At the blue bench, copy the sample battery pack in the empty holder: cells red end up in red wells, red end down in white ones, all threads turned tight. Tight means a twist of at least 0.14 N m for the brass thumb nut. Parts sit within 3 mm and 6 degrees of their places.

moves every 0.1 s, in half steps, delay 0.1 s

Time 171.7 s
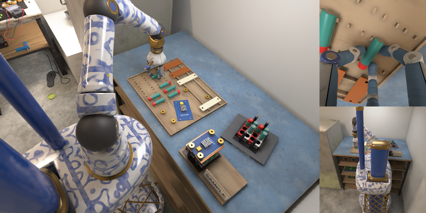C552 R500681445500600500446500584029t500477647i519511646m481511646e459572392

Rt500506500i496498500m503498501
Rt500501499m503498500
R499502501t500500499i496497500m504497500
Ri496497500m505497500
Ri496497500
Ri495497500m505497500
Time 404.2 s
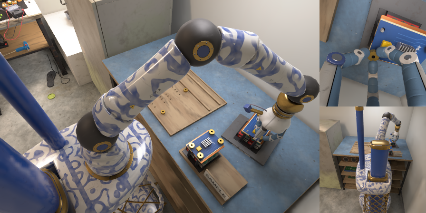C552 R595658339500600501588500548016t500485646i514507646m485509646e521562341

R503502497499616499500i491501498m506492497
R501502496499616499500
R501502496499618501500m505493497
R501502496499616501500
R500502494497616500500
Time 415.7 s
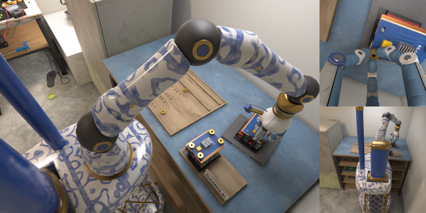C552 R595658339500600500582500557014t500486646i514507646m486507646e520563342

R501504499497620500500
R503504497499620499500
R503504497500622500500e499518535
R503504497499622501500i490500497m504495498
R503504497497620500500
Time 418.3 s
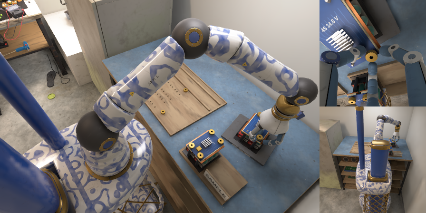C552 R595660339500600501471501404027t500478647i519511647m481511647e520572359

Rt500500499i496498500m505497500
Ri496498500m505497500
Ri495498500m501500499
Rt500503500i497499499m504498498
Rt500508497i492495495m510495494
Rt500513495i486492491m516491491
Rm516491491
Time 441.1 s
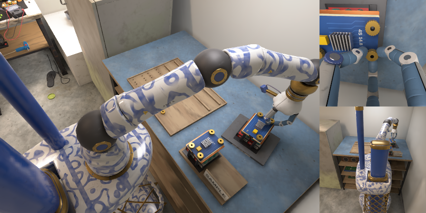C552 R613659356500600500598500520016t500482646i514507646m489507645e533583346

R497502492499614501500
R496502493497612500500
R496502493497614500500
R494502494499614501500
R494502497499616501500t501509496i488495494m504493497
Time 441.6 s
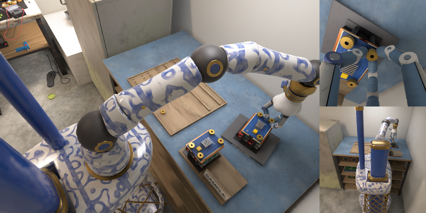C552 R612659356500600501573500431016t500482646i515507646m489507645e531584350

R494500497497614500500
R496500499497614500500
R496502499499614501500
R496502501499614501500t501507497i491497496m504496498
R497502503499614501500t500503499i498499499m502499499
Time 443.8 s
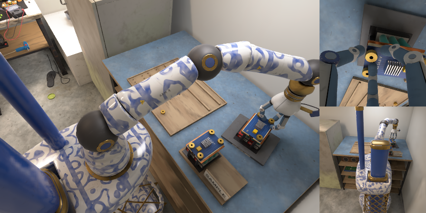C552 R612659357499600500412500453032t500476647i520512647m479512646e531587355

R503498497501454499500t500504499i495497498m504498499
R503498497501412499500t500507497i491495496m508495497e500496497
R500500500501396499500t500501500i501500500m500499500
R501502501500390500500t500498501i503502501m498501501
R500498500500390500500
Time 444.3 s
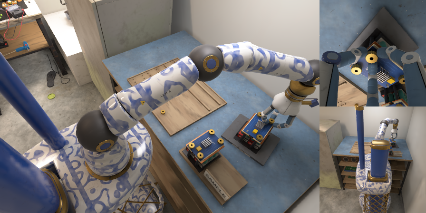C552 R612659356500600500448500414020t500481645i515508645m484509645e531587354

R500498500501392499500
R499500499503392500500
R499500499501390501500
R500500500500390500500
R500500500501390499500
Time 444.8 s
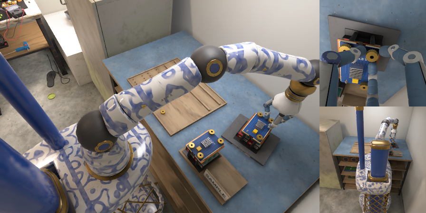C552 R612659356500600500556500417027t500478647i518511646m482511646e532585351

R500498500501390499500
R500498500500390500500
R500500500500390500500
R500500500501392501500e503500491
R500498500501392501500
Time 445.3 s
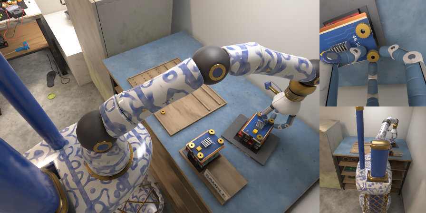C552 R612659356500600500600500507027t500478647i518511646m481511646e532582347

R500500500500390500500
R500500500500390500500
R500498500501390501500
R500498500501392501500
R500500500501390499500
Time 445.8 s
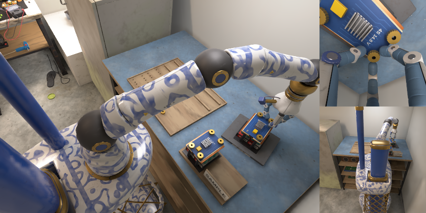C552 R612659356500600500554500584027t500478647i518511646m481511646e533582344

R499500501501390499500
R499500501500398500500
R500500500500438500500
R500500500500478500500
hold
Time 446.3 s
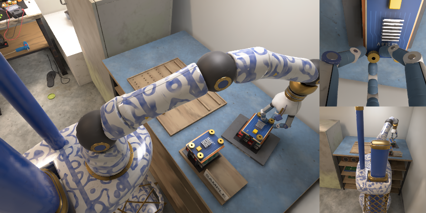C552 R612659356500600500467500594027t500478647i518511646m481511646e534581340

hold
R500500500500454500500
R499500499500408500500
R500498497501394501500
R500498500501392501500t500503500i499499500m502499500
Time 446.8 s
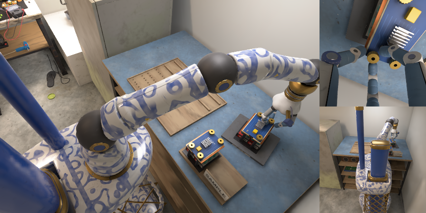C552 R612660356500600500437500578027t500478647i518511646m481511646e534581339

R500500500501390499500t500505500i497497501m504498500
R500500500501398499500t500505500
R500498500500436500500t500505500i496498500m504498500
R500500500500478500500t500505500i495497500m499500500
Rt500500499i497498500m499500500
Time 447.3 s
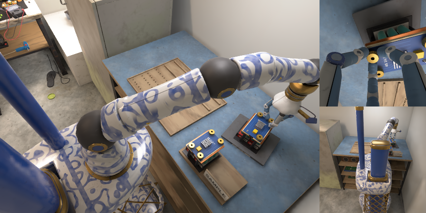C552 R612659356500600500400500499019t500484647i515509647m484509647e535582335

Rt500503498i495497497m506497497
R500502500500508500500t500507496i492495495m511494495
R500500500500546500500t500506498i494496496m508496497
R500500500500586500500t500506498i493496496m508495497
R500500500500606500500t500507497i492496495e495500520
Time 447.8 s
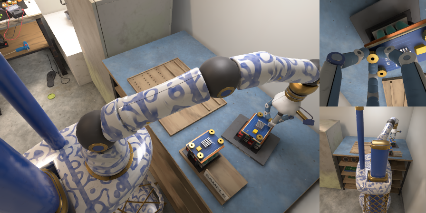C552 R612659356500600500401500514017t500485646i514507647m485509646e535581336

R500500500500610500500i490496495m508493496
R500500500499610501500t500508497i489495495m509492495
R500500500499610501500t500508496i488495494
R500500500497610500500i488494494
R500500500499608499500m509492495
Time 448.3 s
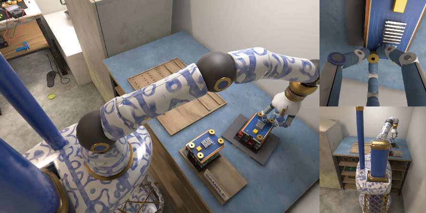C552 R612659356500600500470500595016t500486646i514508646m485509647e534581340

R501500499500608500500
R501500499500610500500
R501500499499610501500
R501500499499610501500
R501500499499610501500
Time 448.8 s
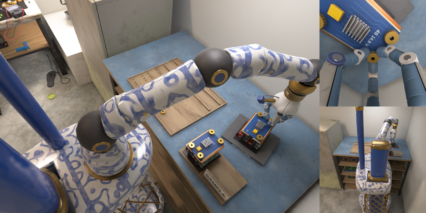C552 R612659357500600500558500581016t500485646i514507646m485509646e533582344

R501500496499610499500
R501500496499610499500i488495494m508491495
R501500496499612501500
R501500496499610501500
R501500496497610500500
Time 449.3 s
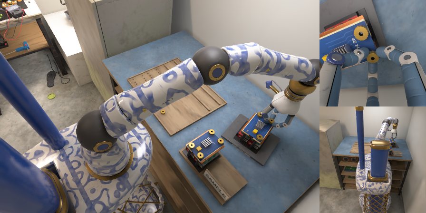C552 R612659357500600500598501481016t500485646i514507646m485508646e532583347

R499500496499610499500e497504520
R499500496500610500500
R499500496499610501500
R499500496499610501500
R499500496497610500500
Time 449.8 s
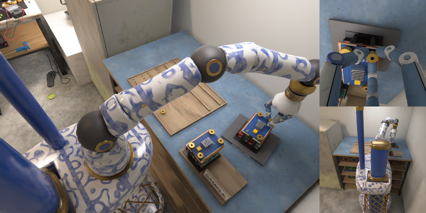C552 R612659357500600501543501410016t500484646i514507646m485508646e532585351

R499500496497610500500
R499500496499610501500
R499500496500608500500t501507497i492497496m506495496
R499500499499608499500t500502499i497499499m502498499
R499500499499594501500t500499500i501500500m500501500
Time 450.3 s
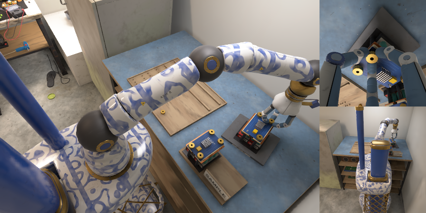C552 R612659356500600501436501423017t500484647i513507646m484507646e531587354

R499500499499518501500t500499500i502501500m500501500
R499500499500436500500t500498500i502501500m499500500e500498500
R499500499501396499500t500498500i502502500m498501500
R500500500500390500500t500497500i503502500m498501500
R500500500500390500500t500498499
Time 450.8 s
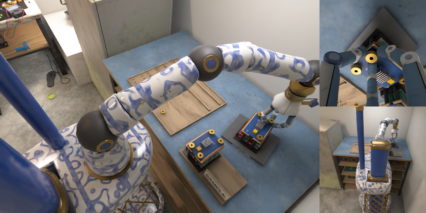C552 R612660356500600500458500409023t500480647i516508646m482509647e531587354

R500500500503390500500
R499500499503390500500
R500500497500390500500m498504501
R500500500500392500500
R500500500501392499500i501501500
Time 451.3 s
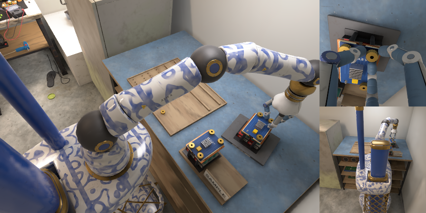C552 R612660356500600500557500418026t500478646i518509646m481510647e532585351

R500498500501390499500m500501500
R499498499500390500500
R500500500501390501500e503500491
R500500500501390501500
R500500500500390500500
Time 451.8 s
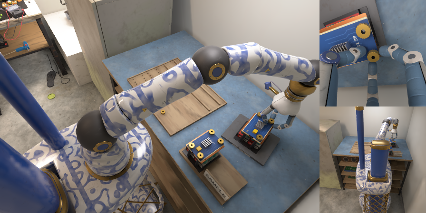C552 R612660356500600500600500507027t500478646i519510646m481511647e532583348

R500500500500392500500
R500498500501390501500
R500498500503392500500
R500498500501390499500
R499498501500390500500
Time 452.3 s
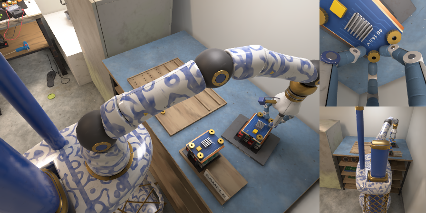C552 R612660356500600501545499589027t500478646i519510646m481511647e533582344

R499500501500390500500
R500502500500390500500
R500500500500390500500
R500500500501392501500
R500500500503392500500
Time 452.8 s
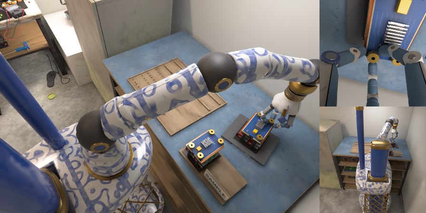C552 R612660356500600500445500584027t500478646i519510646m481511647e534581340

R500498500501390499500t500502500i498500500m502499500
R499500499500390500500t500504501i498498501m504498500
R499502499500398500500m504498500
R501500499501436499500t500504500i497498500m504498500
Rt500506500i496497500m502499500
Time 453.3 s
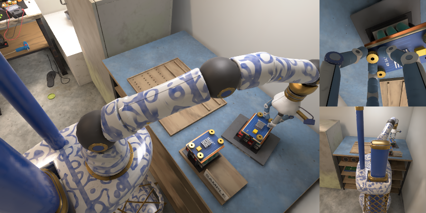C552 R612660356500600500400500503021t500482647i515509647m484509647e535582336

Ri496497500m501500500
Rt500502499i499499499m504498498
R499500501500508500500t500504497i495497497m509495496
R499500501500546500500t500506496i493496495m511494495e497500514
R499500499500586500500i492496496m509495496
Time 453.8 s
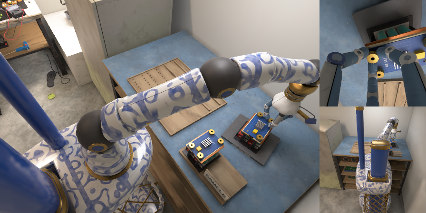C552 R612660356500600500400500506017t500484647i514508646m485509647e535581335

R499498499499606501500
R500498500499610501500t500507497i490497496m510493495
R500500500500610500500t500508496i489497495m511493494
R499498499500610500500i488496494
R500498500499610501500m511492494
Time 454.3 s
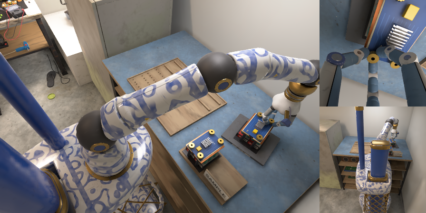C552 R612660356500600501450499587016t500485646i514507646m486509647e534581339

R500498500499610501500
R500498500497608500500
R500500500497610500500
R501500499500610500500
R500500497500610500500
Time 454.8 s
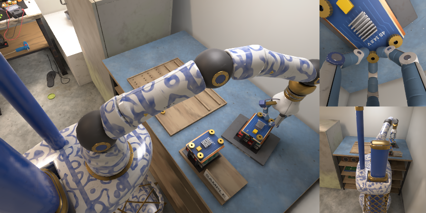C552 R612660357500600500540500591016t500485646i514507646m486509647e533582343

R500500497499610501500
R501498499499610501500i487497494m510491494
R501500499499610499500
R500500497499608499500
R500498497499610501500e496508518
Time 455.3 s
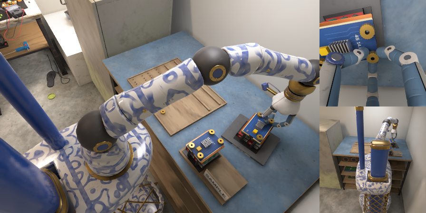C552 R612660357500600500600500501016t500484646i514507646m486508647e532583347

R500498497499610501500
R500500497500610500500
R499500496500610500500
R499500496499610501500
R499500496497610500500
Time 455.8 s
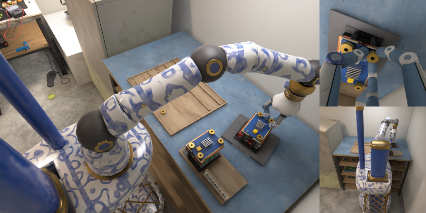C552 R612660357500600501552501415016t500484646i514507646m486508646e532584351

R499500496497610500500i487498494
R499500496499610501500
R500500497500610500500
R500500497500610500500t500507497i491499496m508495496
R497500497499610501500t500502499i497499499m503498499
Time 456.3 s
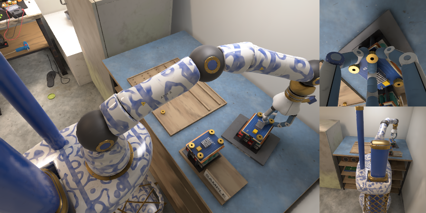C552 R612660357500600501453500412016t500484646i513507646m485507647e531586354

R499500499497594500500t500499500i501500500m500501500
R499500499499518499500t500499500i502501500m499501500e497504509
R499500499500434500500t500498500i502502500
R500500500501396501500t500498500i502502500m498501500
R500500500501390499500t500498499i503502500m498502500
